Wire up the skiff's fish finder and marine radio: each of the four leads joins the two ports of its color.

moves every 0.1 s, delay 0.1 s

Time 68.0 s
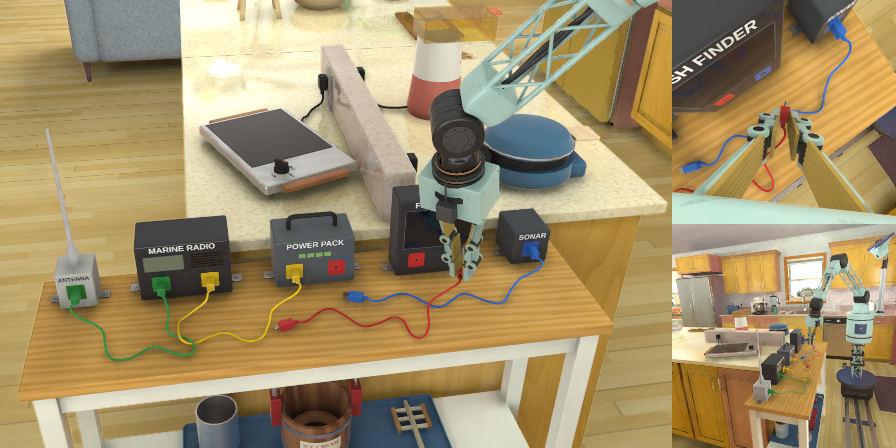C532 R561710551513597522588498453014e631546510

R469502509501461502500
R473505510501466502500
R478508512500472502500
R485509511500482502500
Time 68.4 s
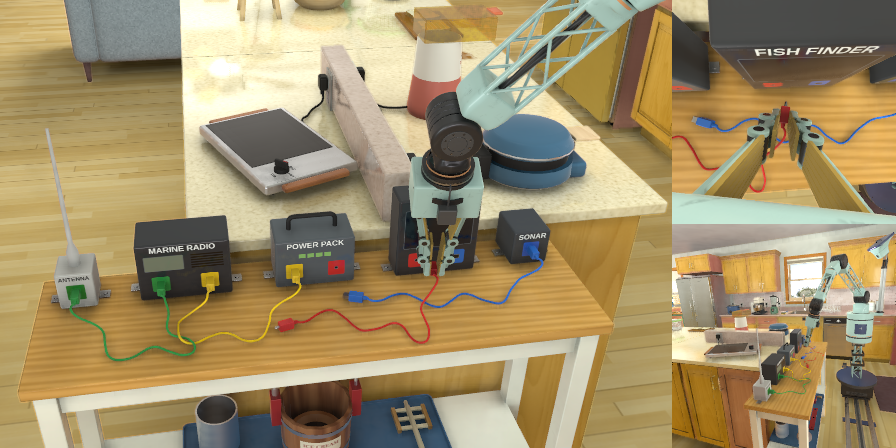C532 R549712555500597526600499505014e630547509

R491508509500491501500
R496506506500496501500
R499504503
hold
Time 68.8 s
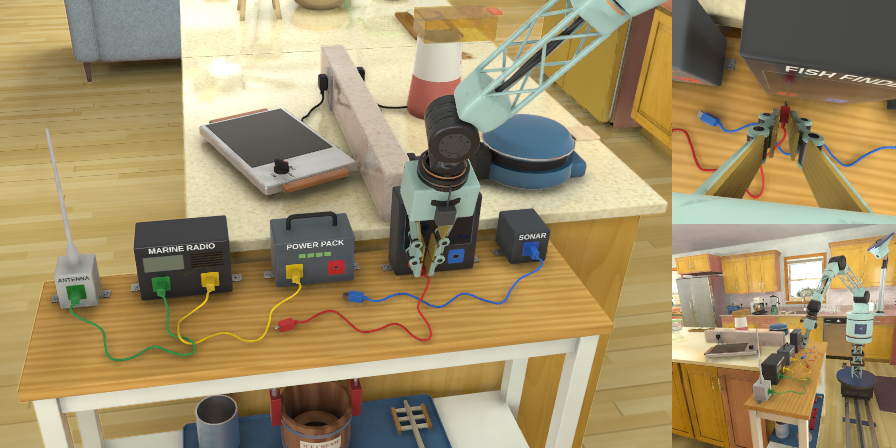C532 R545715559496597525598500518014e629550512

hold
R500500501
hold
hold
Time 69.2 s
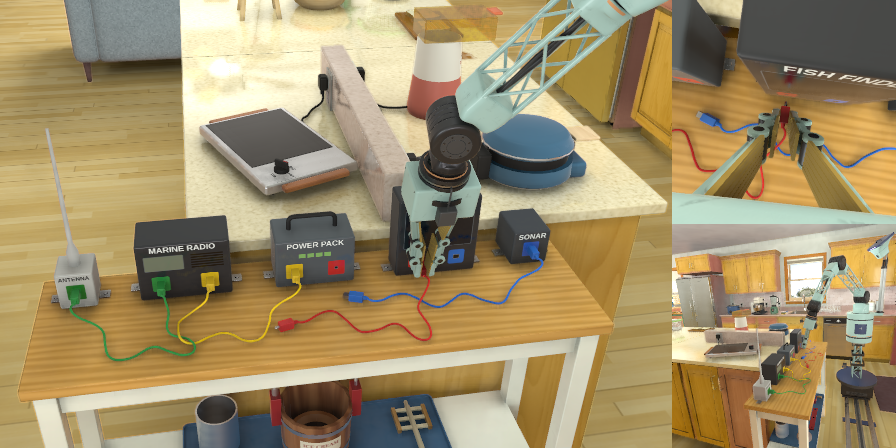C532 R545715559495597525598500518014e629550513

hold
R500500501
R499501502
R499501505
R499501508501500500500
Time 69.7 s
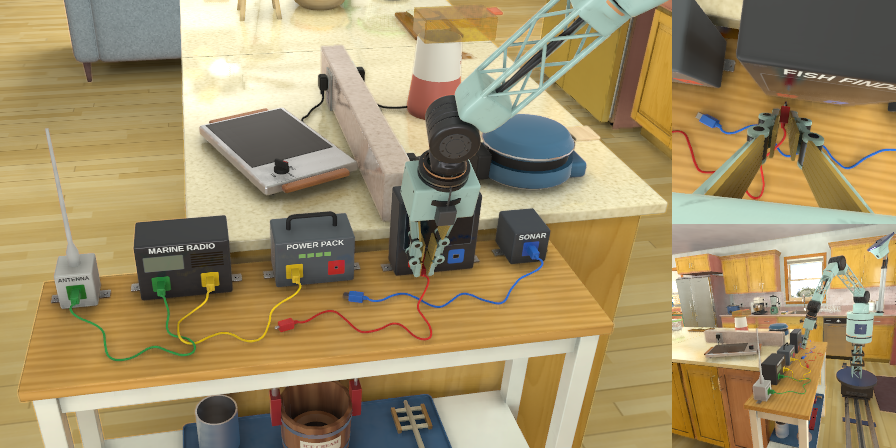C532 R545715560495597525598500518014e629550513

R498500509
R498500509
R498499510
R497499512
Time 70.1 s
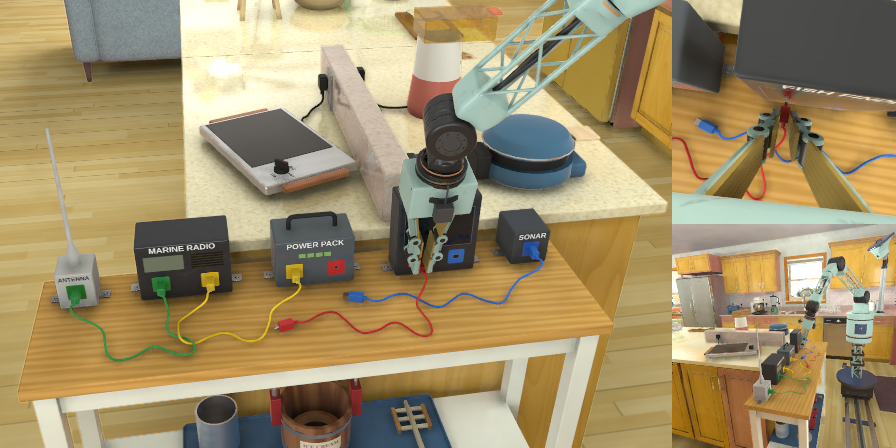C532 R545715562496597525598500518014e629551515

R497500513
R497501512
R497501512
hold
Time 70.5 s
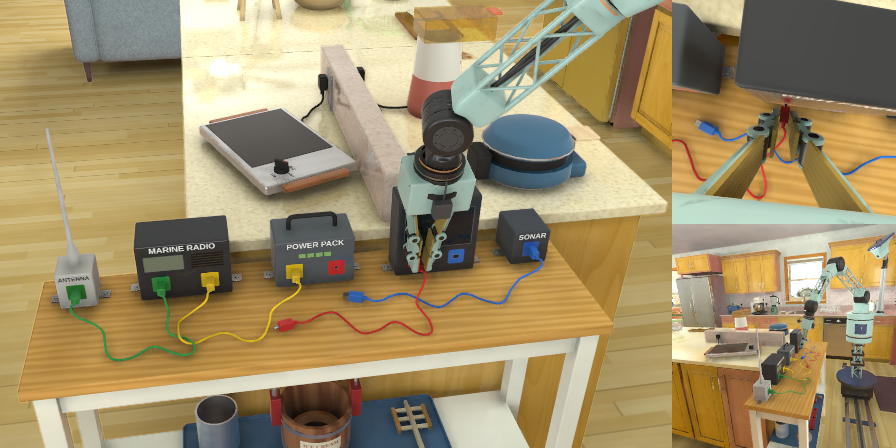C532 R544715563496597524598500518014e629552516

R499501506
R499501503
R500501501
R501501500
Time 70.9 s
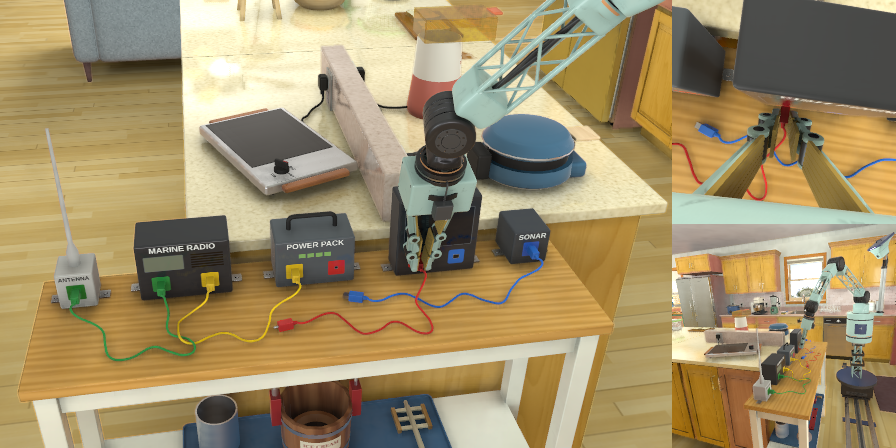C532 R544715564495597525598500518014e629551516

hold
R501500501
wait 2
R501500501500501499514
hold
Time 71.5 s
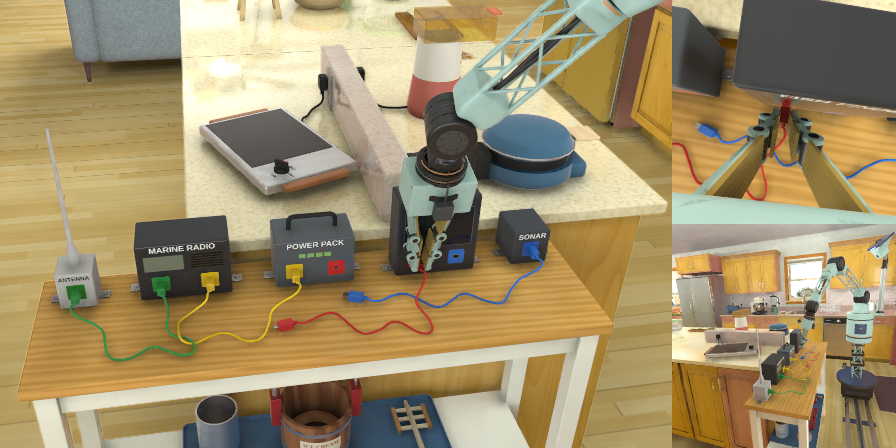C532 R544715564495596526598500518014e629551515

hold
R500500499
R500498498
R500495497
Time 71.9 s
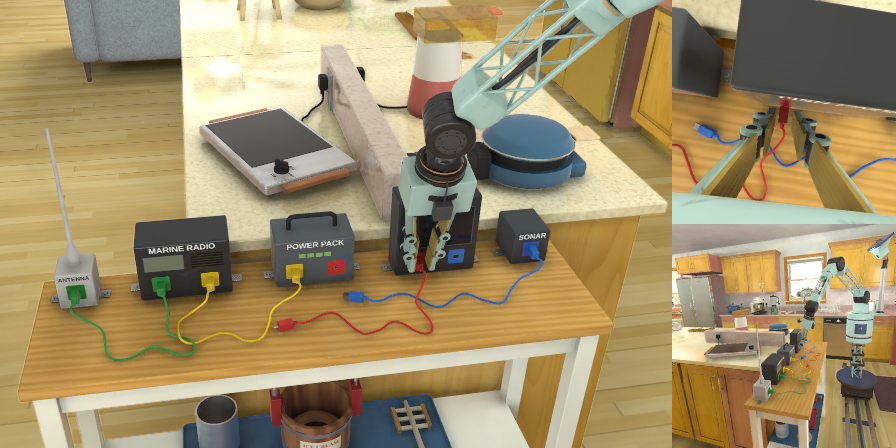C532 R544715564496597526598500517028e629552515

R499488495500498500500
R497480490500495500500
R491479486500487500500
R481484484500475500500
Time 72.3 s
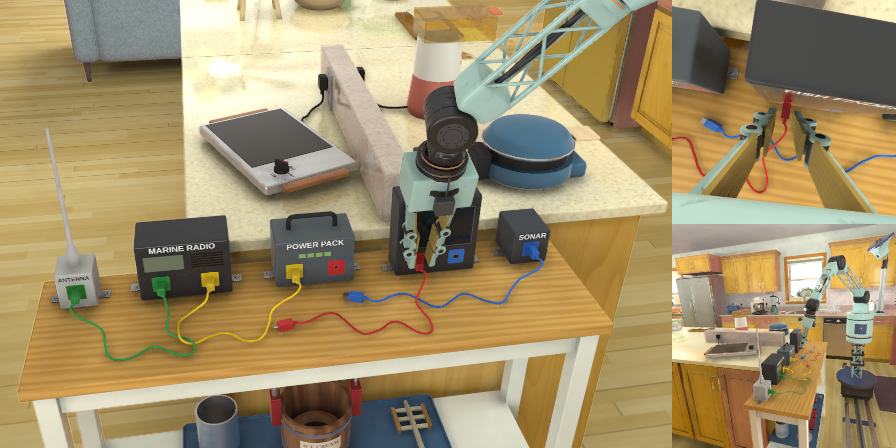C532 R544710562495596526598500521028e630548513

R474493486500469500500
R474499488499469500500
R475502489499470500500
R475503491499471501500
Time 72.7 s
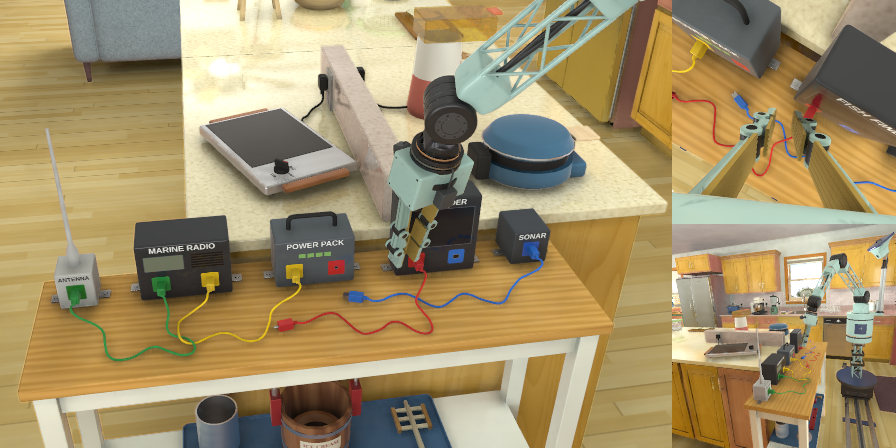C532 R534706555485597522581499559028e631546511

R476503490499471501500
R476503491499472501500
R476506490499472501500
R477511491499472501500
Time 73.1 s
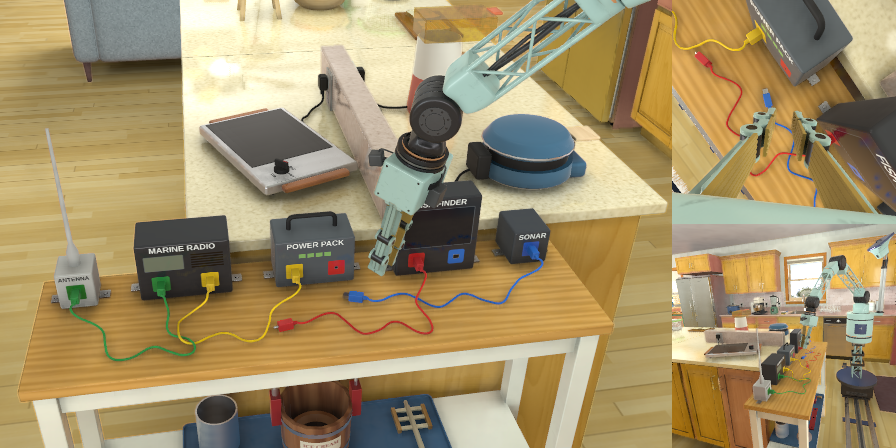C532 R524706551479597513549499587028e629550513

R483513494499480502500
R491512497499489502500
R497509499
R499505500
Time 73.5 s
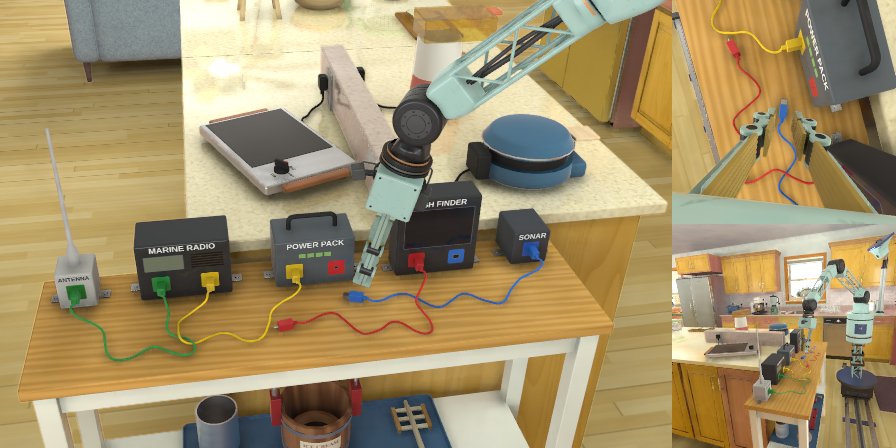C532 R516711548476597506520499598028e626557515

R500502500
hold
R500501500500499500500
hold
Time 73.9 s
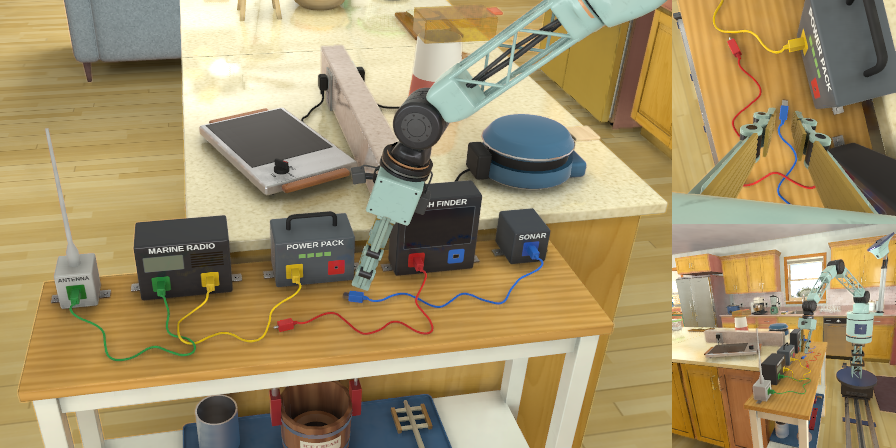C532 R516712548475597505520500598028e626558515

R500500500
R500500500
R500505500
R500512500
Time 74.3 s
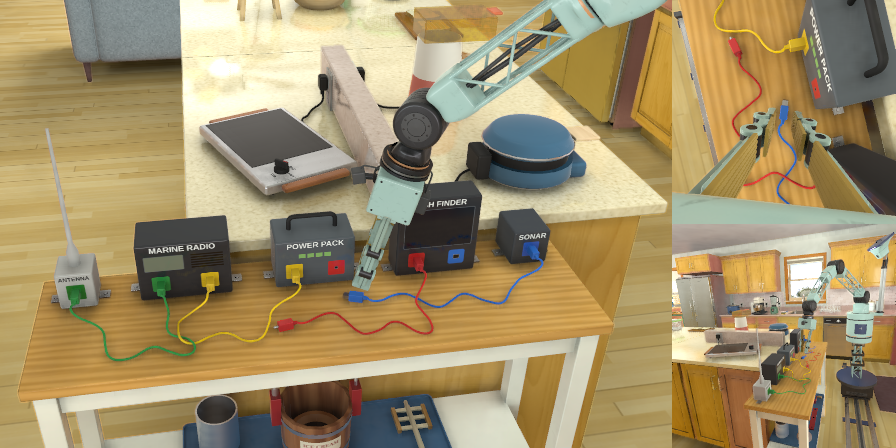C532 R516713548475597505519500598028e625558515

R500518500
R500521500500499501500
R500517500
R500510500500500500472
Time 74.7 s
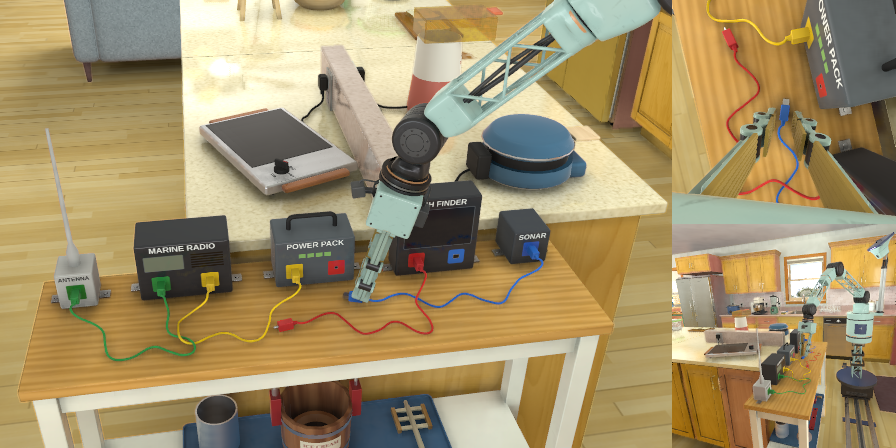C532 R516721548475597505518500598028e624562516

hold
hold
hold
hold
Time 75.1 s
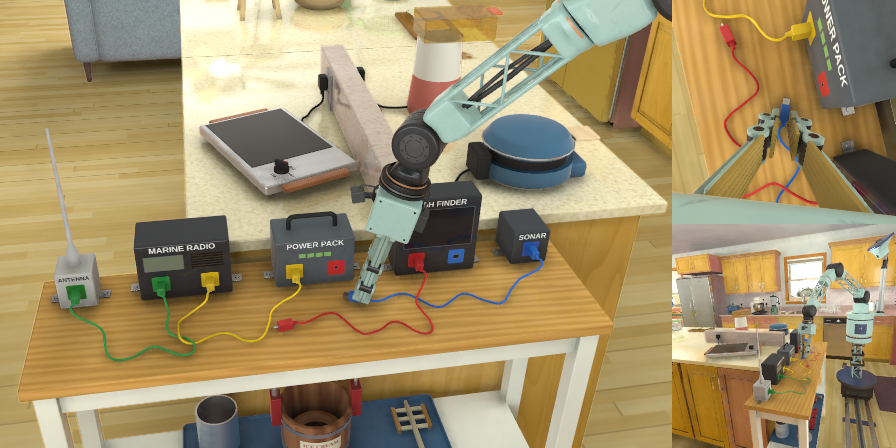C532 R516722548475597505518500598014e623564516

R500497500
R501491500
R504477501500503500500
R510464502499507500500
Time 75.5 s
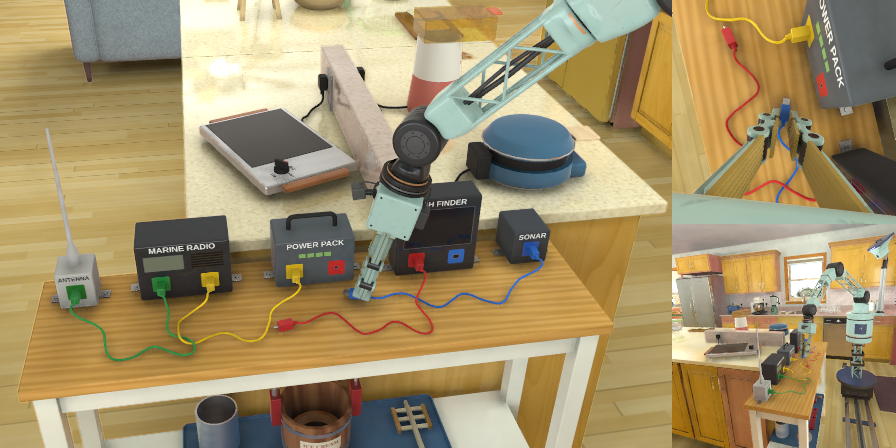C532 R516719548474597505519500598014e623562516

R522463504499514500500
R533473506500522499500
R538483507500526498500
R539491508500527497500
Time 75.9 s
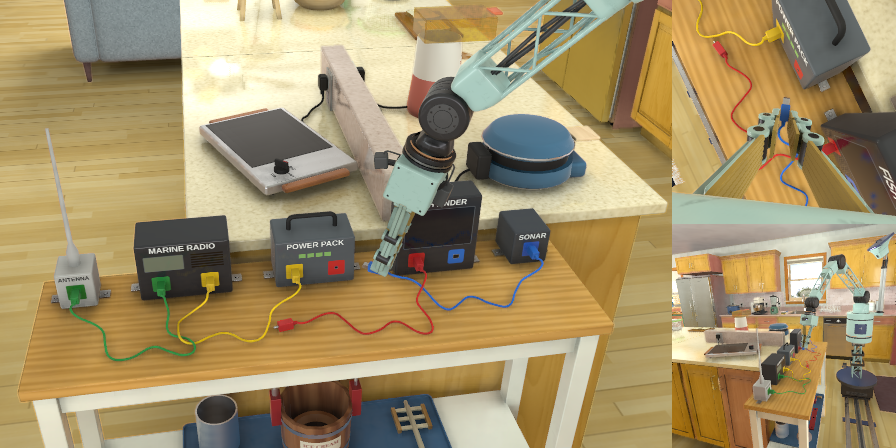C532 R527706550474596511543502590014e631547514

R539498508500527497500
R538502508500527498500
R540504508501527498500
R540507508500527497500
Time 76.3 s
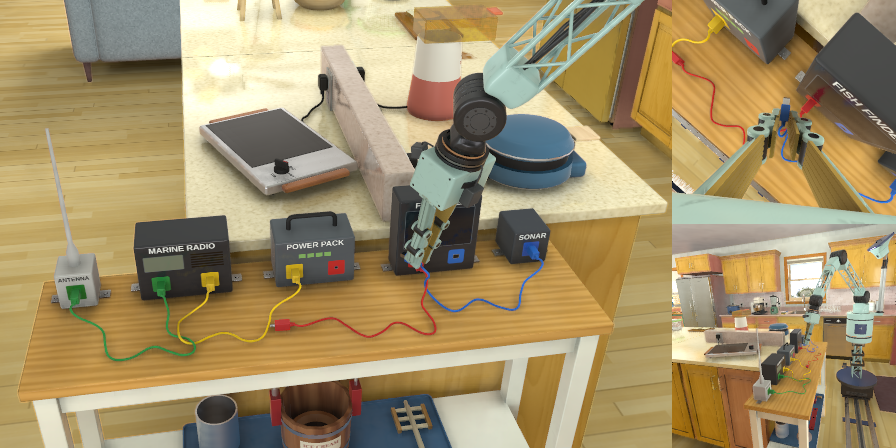C532 R544704553480596519575502566014e637538512

R540510509500528497500
R539515512500528498500
R537520513500526498500
R525520513500518498500
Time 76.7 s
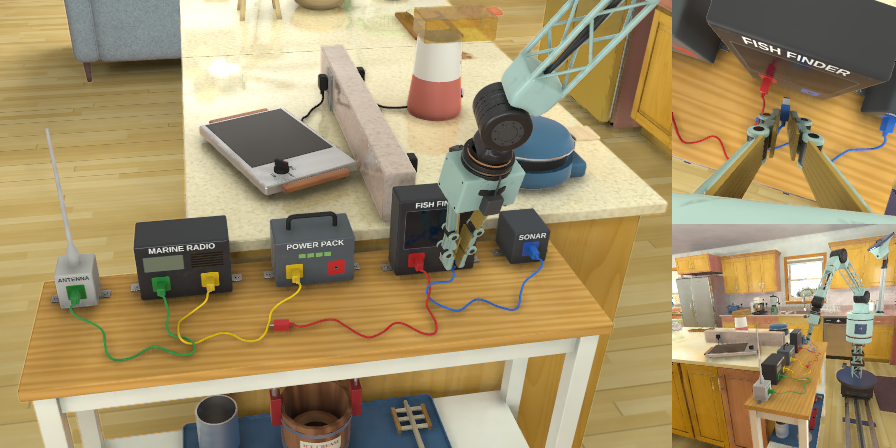C532 R561709557490597524595502530014e639535513

R512515510501509498500
R504509506501504498500
R500505503
hold
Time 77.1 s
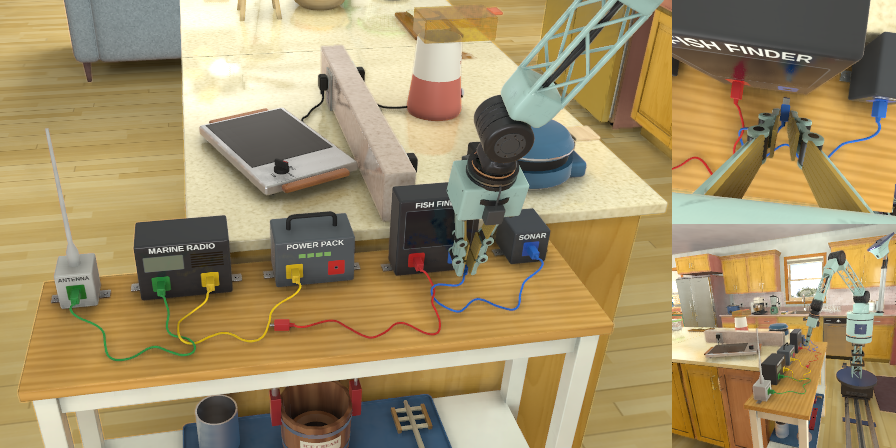C532 R566715561495597525598500517014e637539516

hold
hold
R500499501
R500499503
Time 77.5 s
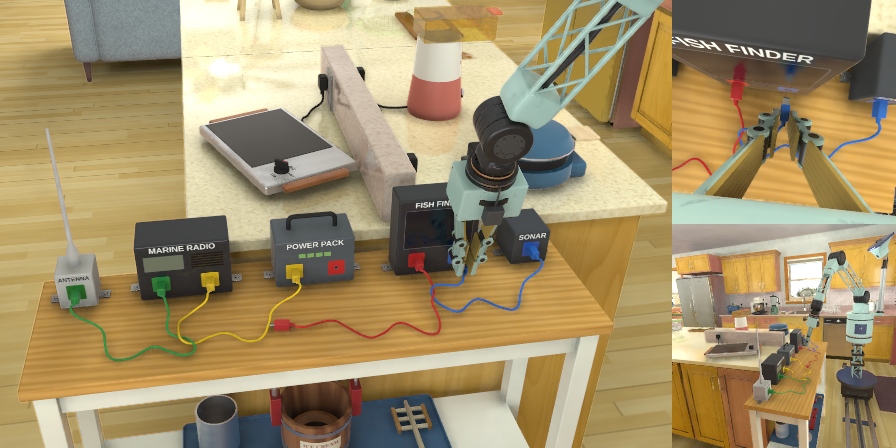C532 R566715561495597526598500518014e637539515

R499500507501500500500
R498500510
R498500510
R498500510
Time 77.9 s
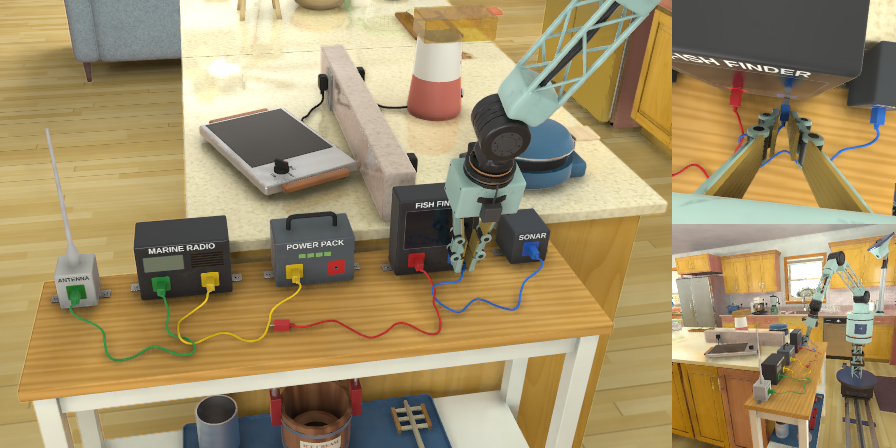C532 R566715564496596526598500517014e637539517

R497500512
R497500513
R498500512
R497500512
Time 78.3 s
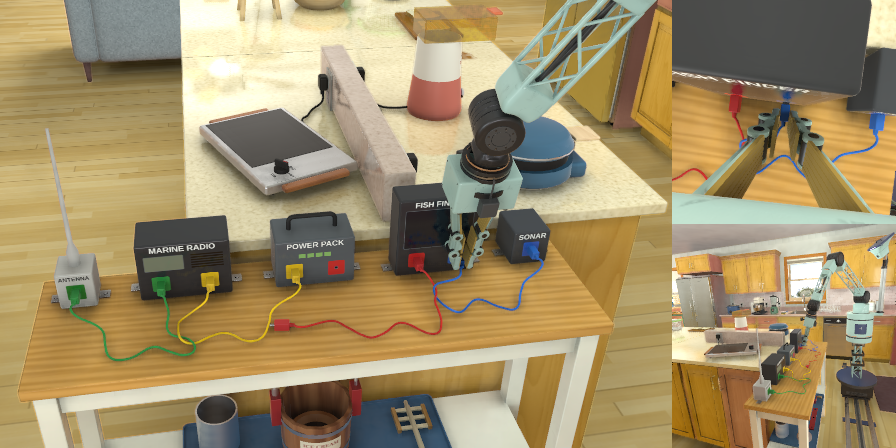C532 R565715566496597524598499518014e637541519

R497501512
R498500508
R499500505
R499500502
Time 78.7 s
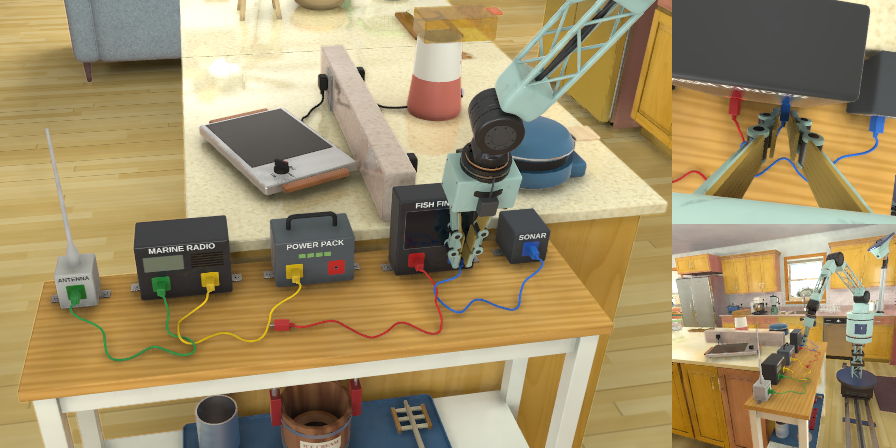C532 R565715567496597525598500518014e637541520

R500500501
R501500500
R501500500
hold
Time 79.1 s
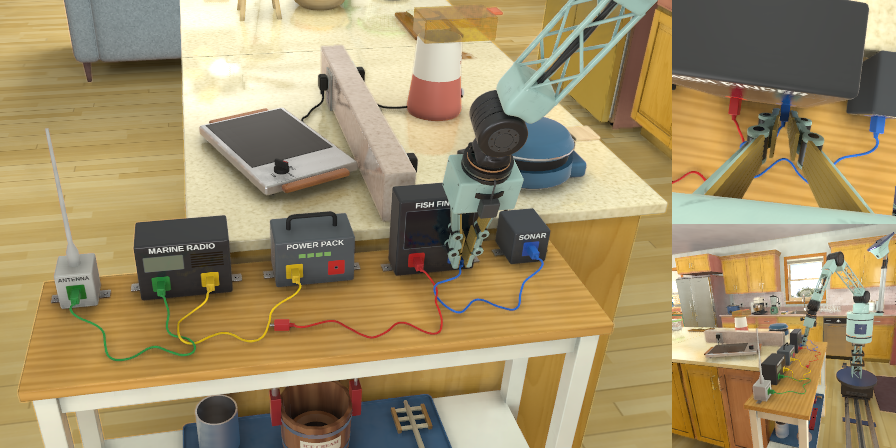C532 R565715567495596526598500518014e637540519

hold
R501500500500500499514
hold
hold
hold
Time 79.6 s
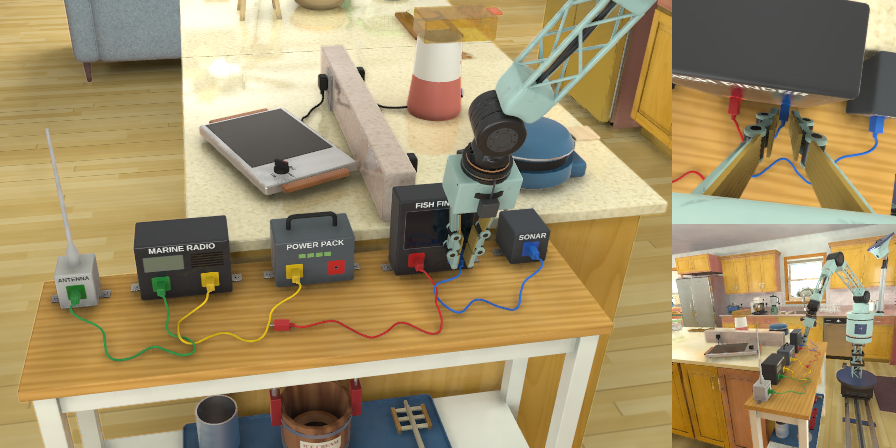C532 R565715567496596526598500518026e637541519

hold
hold
R500498500
R500495498
R499488494500499500500
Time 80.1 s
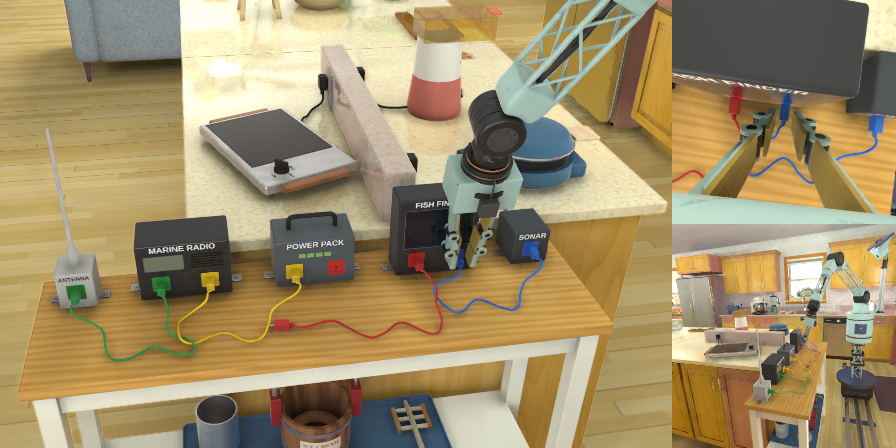C532 R565714567496596526598499518028e637540519

R496481490500497500500
R484479484500492500500
R468484478500484500500
R454492475500478500500
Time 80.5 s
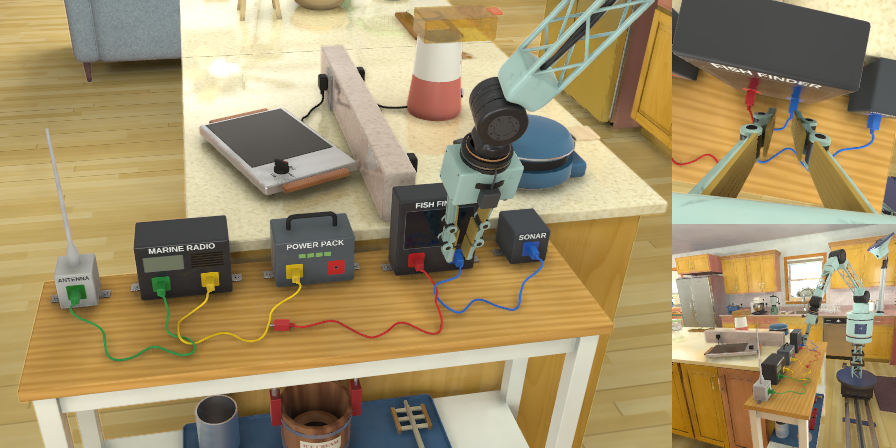C532 R560707561493596526596500527028e639536515

R446498475500475500500
R442501474500473500500
R441502474499472501500
R442501474499472502500
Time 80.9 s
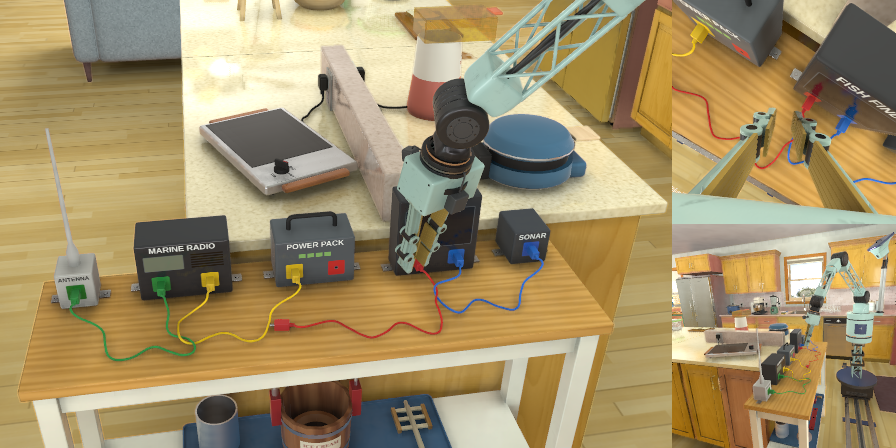C532 R537706550486597522579498561028e633542509

R442501475499471503500
R441502475499471503500
R441502475499472503500
R441503474499472503500
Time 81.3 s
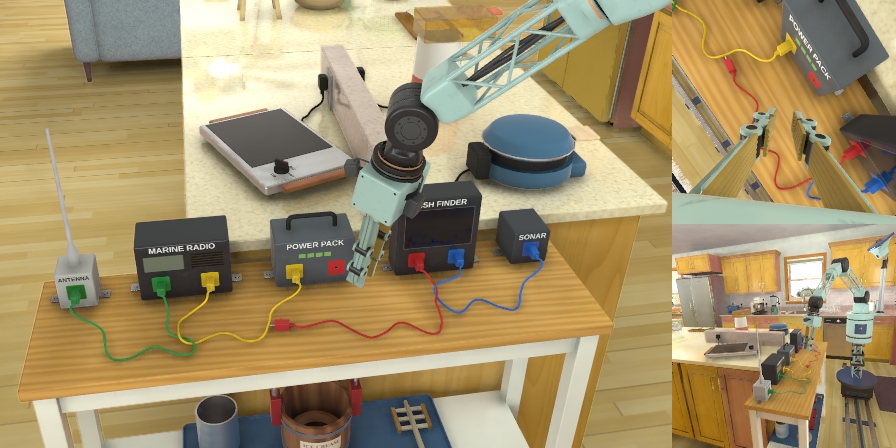C532 R511706540479597513547498588028e624555506

R442503475499472503500
R447506477499475503500
R455510480499479503500
R467512486499484503500
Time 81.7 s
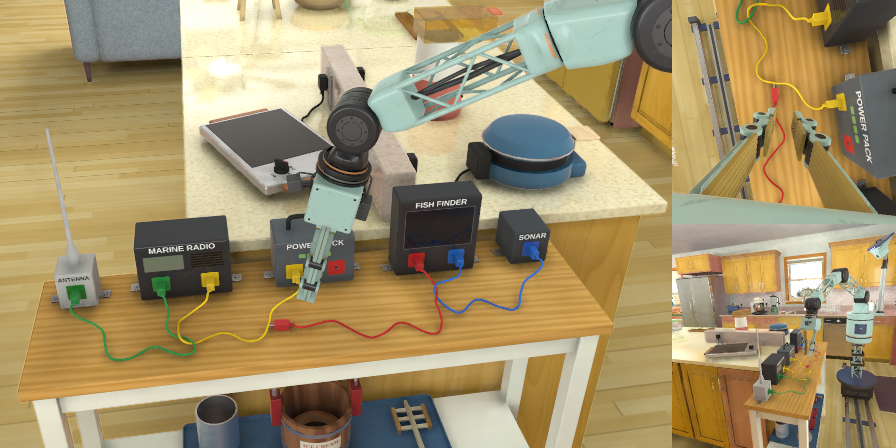C532 R488707529477597503510499599028e615576504

R480513493499491504500
R491510498
R497506500499499503500
hold
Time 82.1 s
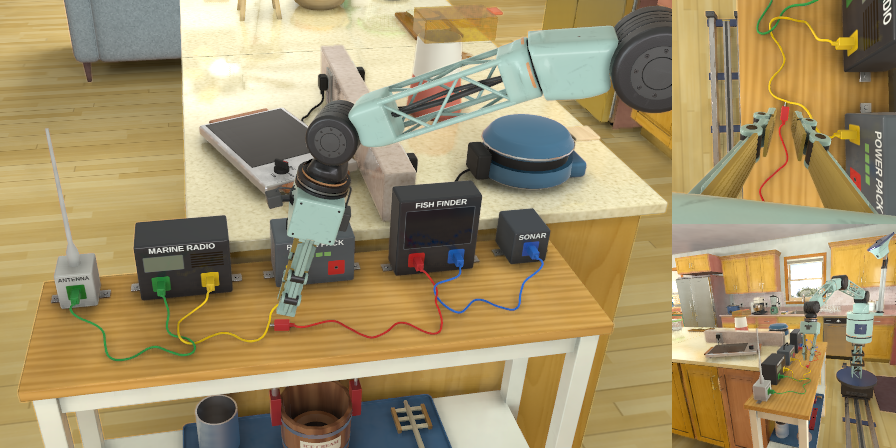C532 R480712526475597500498500600028e610590503

R500501502500500501500
hold
R500500500
hold
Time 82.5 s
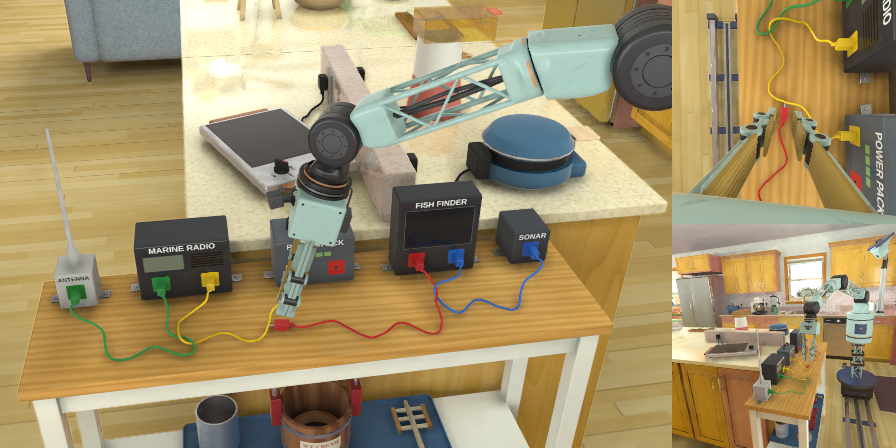C532 R480712527474597499498500600028e610589504

R500503500
R500510501
R500518501
R500524501500499500500
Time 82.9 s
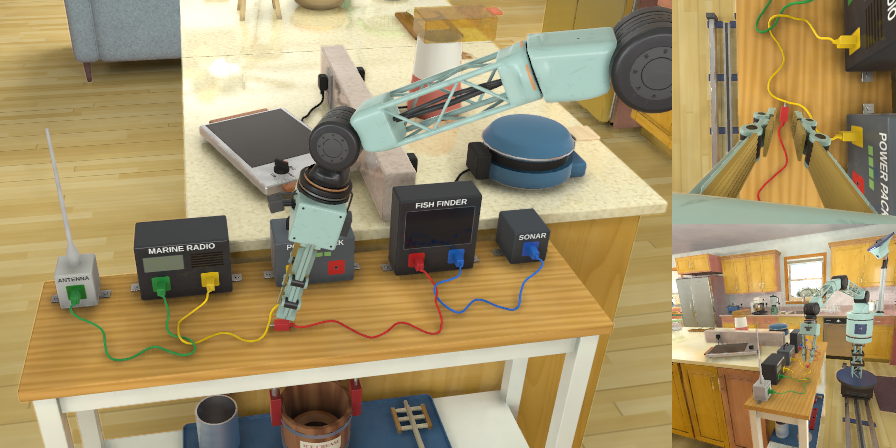C532 R480715527474597500498500600028e610590504

R500522500
R500515500
R500505500500500500472
R500501500
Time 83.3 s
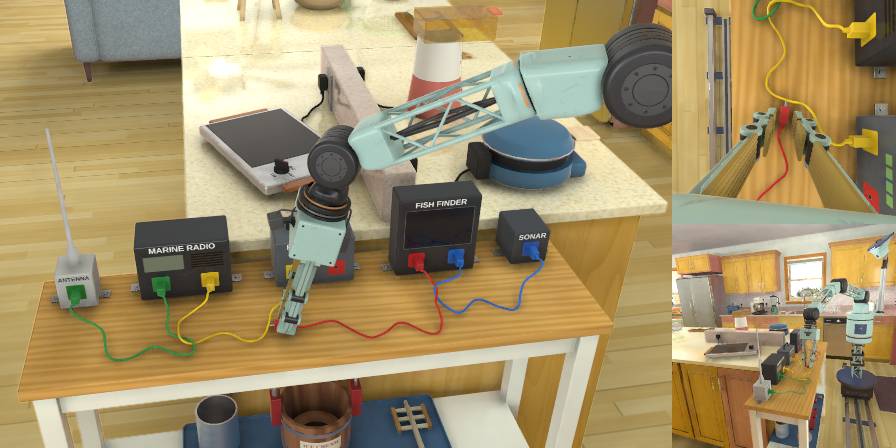C532 R480723527474597499497500600028e609596504

hold
hold
hold
hold
R500498500
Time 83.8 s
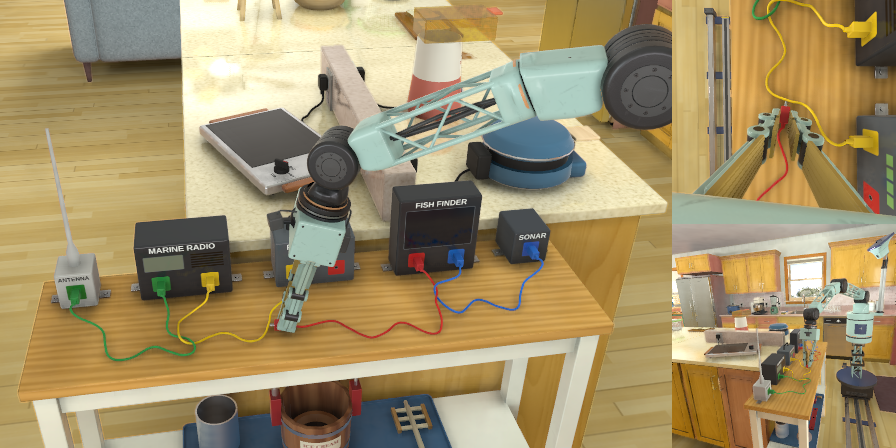C532 R480723527474597499497500600014e609597504

R500494500
R502486499500502500500
R504477497500505500500
R509473498500512500500
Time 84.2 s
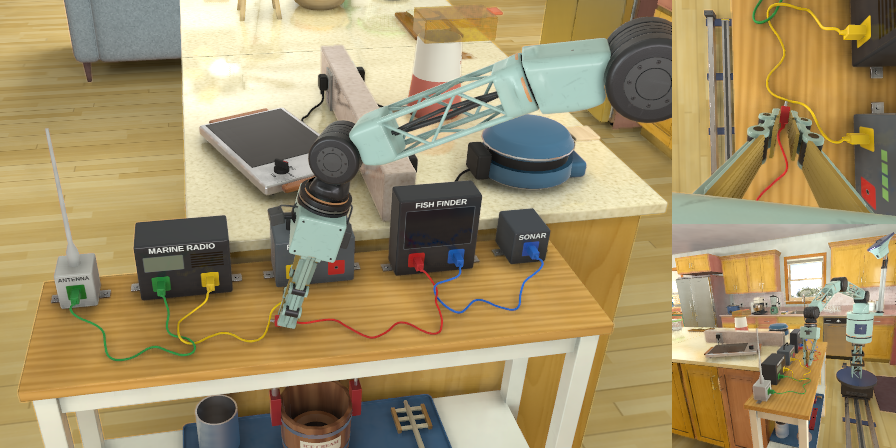C532 R481719527474597500499500600014e609594504

R516479502500522499500
R520488507500529499500
R520495511500532499500
R519499514500532498500
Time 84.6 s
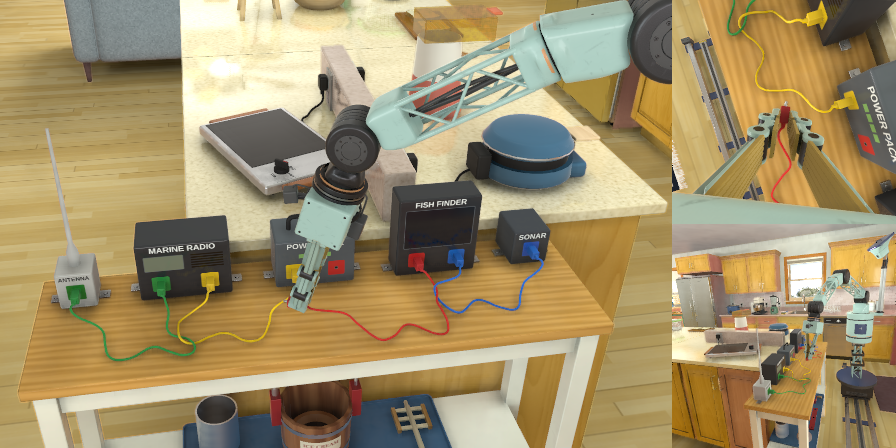C532 R488711528474596508533501594014e613579501

R519501516501532498500
R519500518501533498500
R520500522501535498500
R519501526501536498500
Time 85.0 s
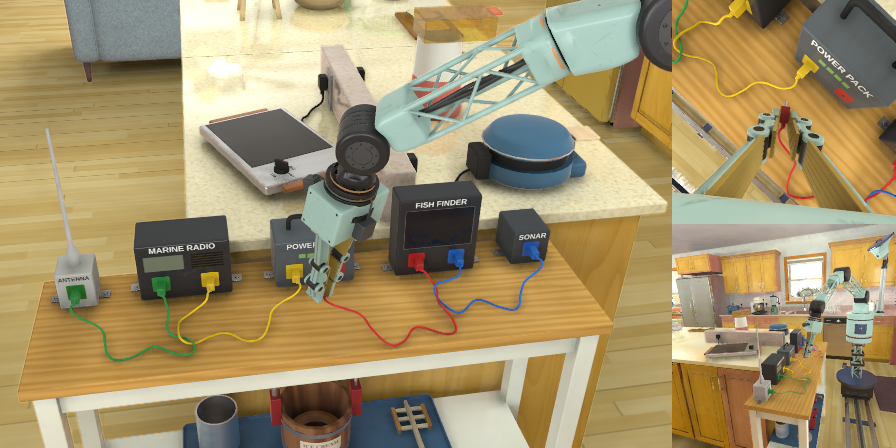C532 R496711535482597518574502567014e614574500

R518504529501534499500
R515506530501530499500
R510509526501521499500
R504510518501512499500
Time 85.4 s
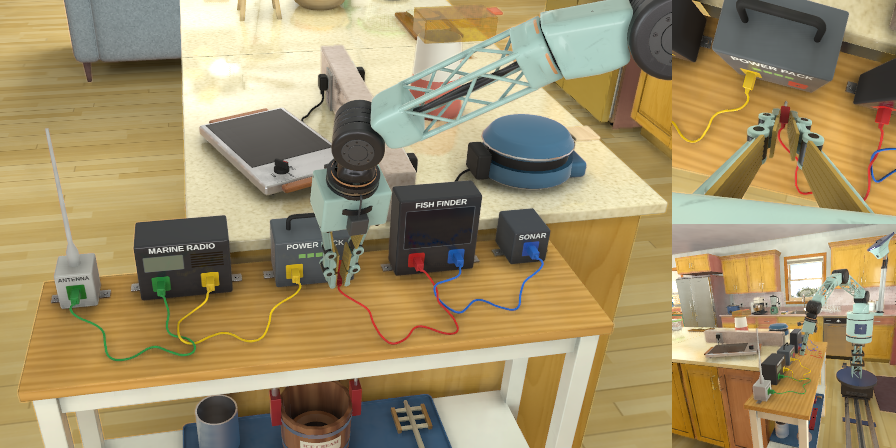C532 R504713547493597524597501525014e614578503

R501508510501505500500
R500504505
R500502502
hold
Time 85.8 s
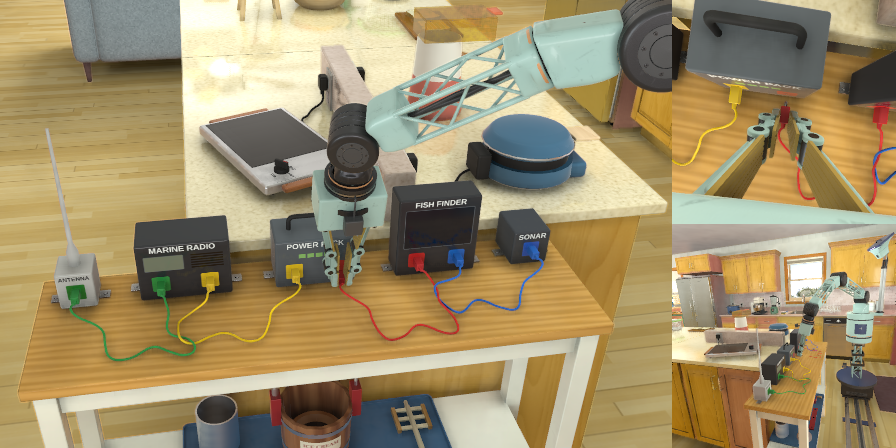C532 R505716552495597525598500518014e612583506

hold
R499500501
R499500503500501500500
R498501505
R498500508
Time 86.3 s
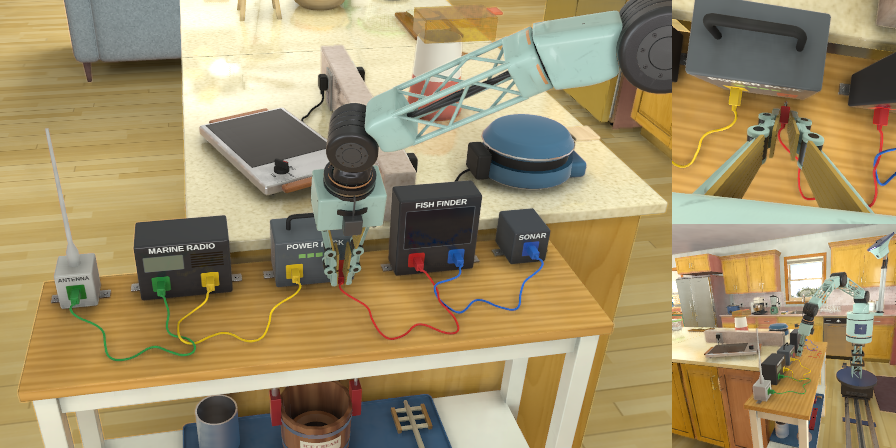C532 R504716552496597525598500517014e612584506

R498500509501500500500
R498499510
R498500510
R498500512
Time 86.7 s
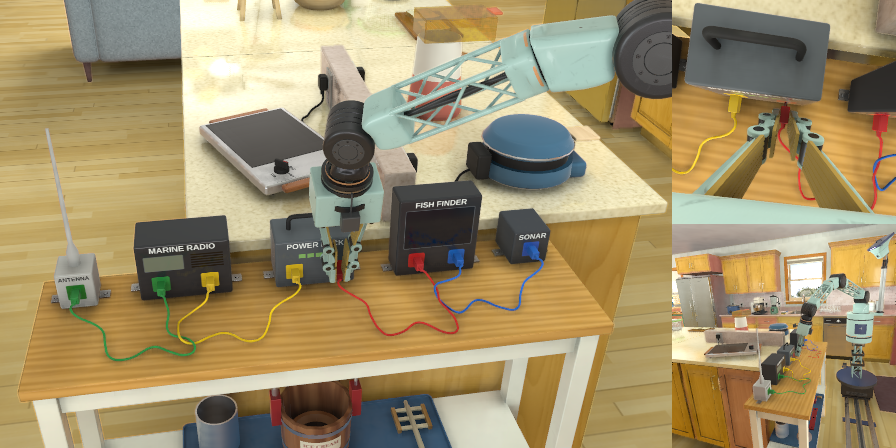C532 R504716555496597525598499517014e612587508

R497500513
R497500513
hold
R497500511
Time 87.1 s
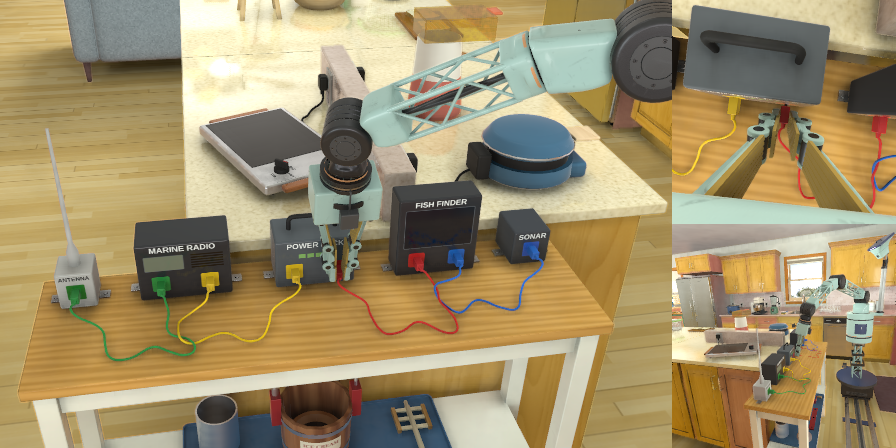C532 R503716556497597524599499517014e612589509

R497500508
R499500502
R499500501
R500500500
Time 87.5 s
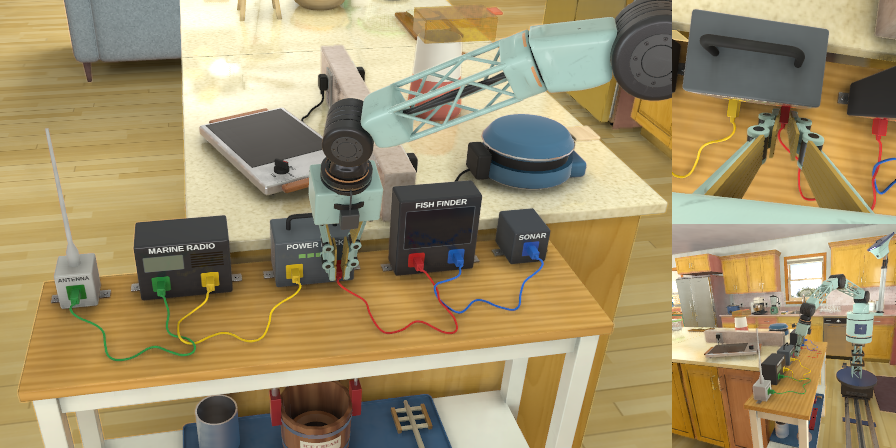C532 R503716557496597525599500517014e612588509

hold
hold
R500500501500500500514
hold
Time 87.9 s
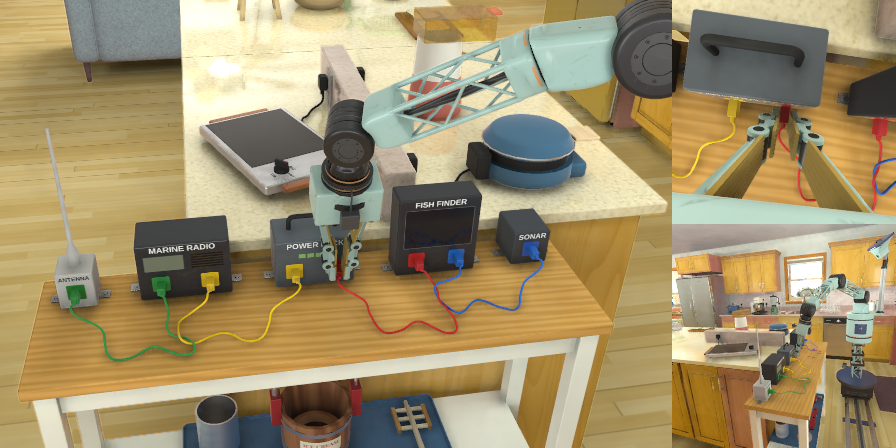C532 R503716557496597526598500517014e612587509

hold
R500500500501500500500
hold
hold
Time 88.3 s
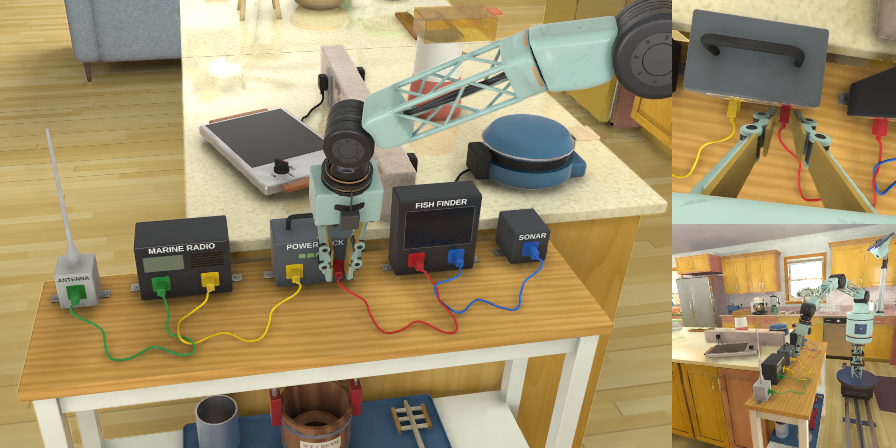C532 R503716557496597526598500517028e612587509

R500498500
R501495499
R501488494
R502478489
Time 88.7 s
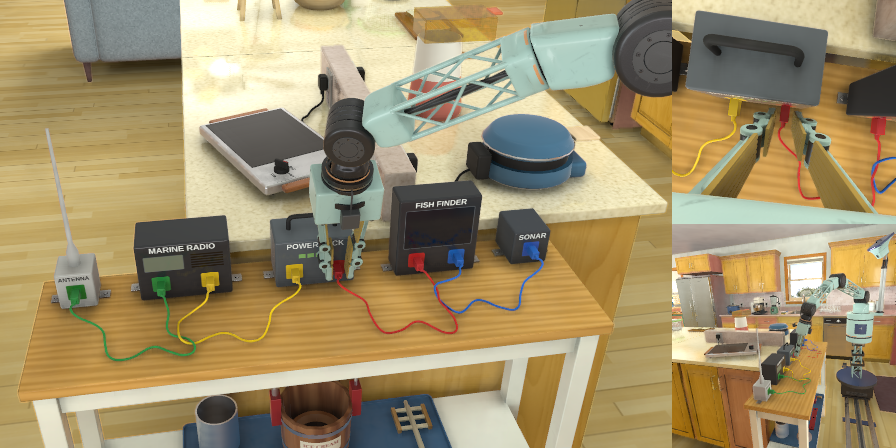C532 R504714556496596526598500517028e612586508

R504467481
R506459474
R506460470500500499532
R505467473
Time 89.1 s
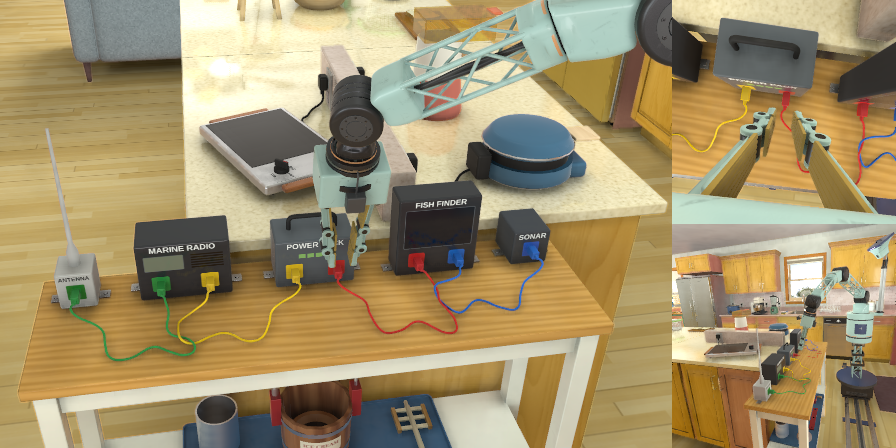C532 R505699547494596526598501518028e615574503

R504478480
R502488488
R501494495
hold
